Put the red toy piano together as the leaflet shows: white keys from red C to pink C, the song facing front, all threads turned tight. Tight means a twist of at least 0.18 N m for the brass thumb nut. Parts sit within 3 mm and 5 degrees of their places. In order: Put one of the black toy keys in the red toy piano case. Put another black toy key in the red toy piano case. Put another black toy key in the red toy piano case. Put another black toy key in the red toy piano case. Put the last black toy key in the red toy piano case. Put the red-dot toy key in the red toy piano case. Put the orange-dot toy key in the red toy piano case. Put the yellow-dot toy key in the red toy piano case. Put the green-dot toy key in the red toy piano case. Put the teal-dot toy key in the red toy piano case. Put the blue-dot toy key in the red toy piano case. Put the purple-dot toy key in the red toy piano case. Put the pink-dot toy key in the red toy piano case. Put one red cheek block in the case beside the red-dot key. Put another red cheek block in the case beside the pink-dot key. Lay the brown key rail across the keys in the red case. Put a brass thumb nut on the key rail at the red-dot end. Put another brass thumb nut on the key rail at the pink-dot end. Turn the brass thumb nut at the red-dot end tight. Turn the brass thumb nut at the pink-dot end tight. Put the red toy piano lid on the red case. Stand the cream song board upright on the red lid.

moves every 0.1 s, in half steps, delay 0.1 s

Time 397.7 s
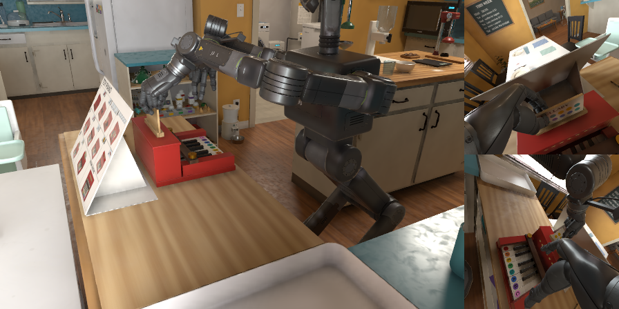C525 R479578549499600500462500408096t515489623i524603625m506604625r490540566l478539560e484555646 L442585510484596523588503548006t515464625i524443625m507443625r490457556l478459551e531550458

R539400520 L506476494t500510500i500490500m500490500r500501502l500501504
R531418517 L510460490i499492500r500502506l500501503
R523444511 L511446487r500501504l501501506
R512472505 L511440485496504498500e508468504
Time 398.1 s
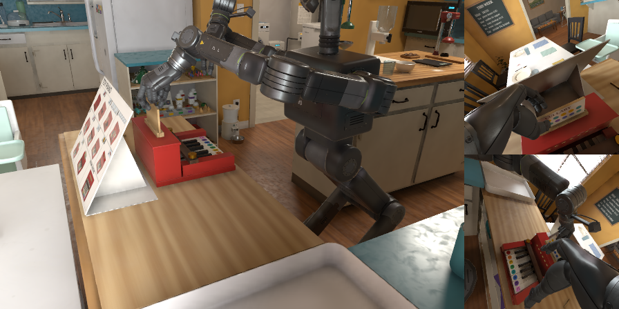C525 R486561553499600500462500407096t515489623i524603625m506604625r490540566l478539560e485548645 L443579509484596523588503547025t515473625i524434625m507433625r490459560l478460555e532549458

R506490502 L511438485492510496500r500502503l501501504e508462508
L515426481486522491500r500502503
L521410475477532487500r500501503
R504498498 L525396471473538487500
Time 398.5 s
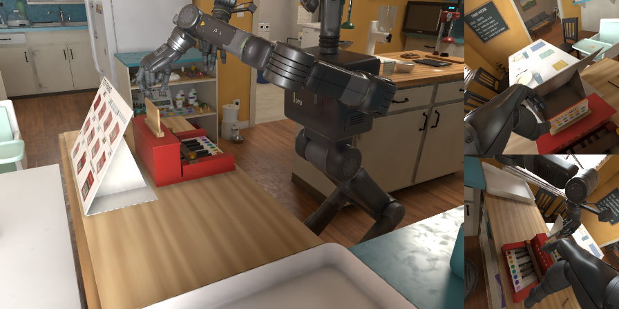C525 R487558553499600500462500408096t515489623i524603625m506604625r490540566l478539560e485546644 L445566506491598517592502538026t515474625i523433625m507433625r490461564l479461559e533542459

L525396475473536489500r500499501
L519416481478528493500r500499501
L513446487486518497500r500499501
L508474492492510498500r500500501
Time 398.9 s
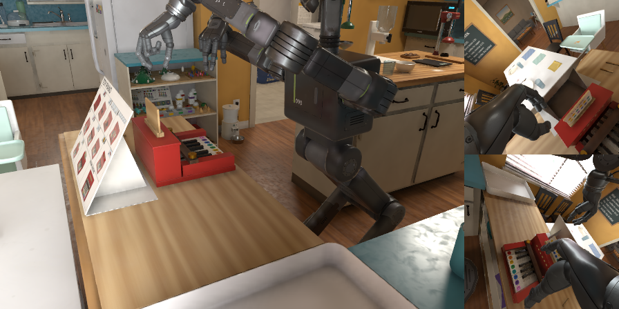C525 R487558553499600500462500407096t515489623i524603625m506604625r490540566l478539560e485546644 L449547501499600502599500516026t515474625i523433625m507433625r490460565l479461559e535532464

hold
L504498498
hold
hold
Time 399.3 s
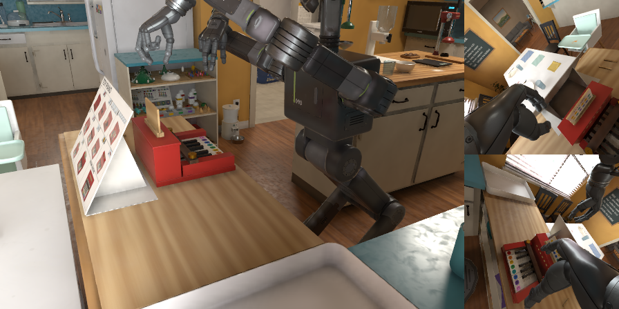C525 R487559553500600500462500407096t515489623i524603625m506604625r490540566l478539560e485546644 L450546500500600500599500514026t515474625i523433625m507433625r490460566l479461559e535530466

hold
hold
hold
hold
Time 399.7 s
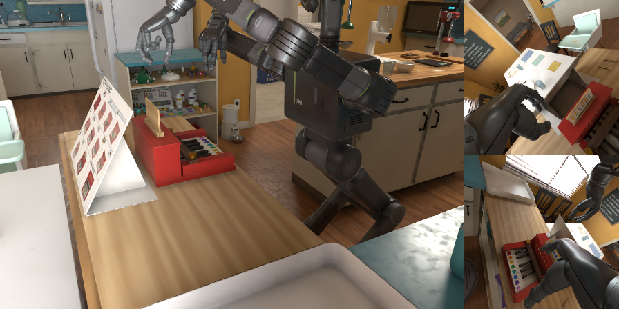C525 R487558553500600500462500407096t515489623i524603625m506604625r490540566l478539560e485546644 L450546500500600499599500514026t515474625i523433625m507433625r490460566l479461559e535530466

hold
hold
hold
hold
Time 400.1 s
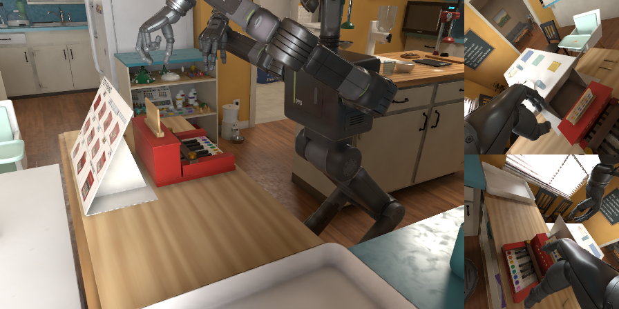C525 R487558553500600500462500407096t515489623i524603625m506604625r490540566l478539560e485546644 L450546500500600500599500514026t515474625i523433625m507433625r490460566l479461559e535530466

done
